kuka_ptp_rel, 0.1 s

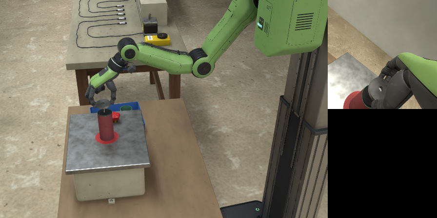R joints 32 1 82 -77 1, 651 -164 349, 0 0 -100, 100 -2 0, 47, tips 15 15 124, 23 78 126, 6 77 125, -10 43 56. Torso joints 863. Base. Camera 776 1158 1170, -22 -81 -55, -97 26 0

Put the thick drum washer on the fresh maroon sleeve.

PTP_REL {A1 -0.55, A2 0.07, A3 -0.14, A4 0.86, A5 1.24}
GRIP(32.3)
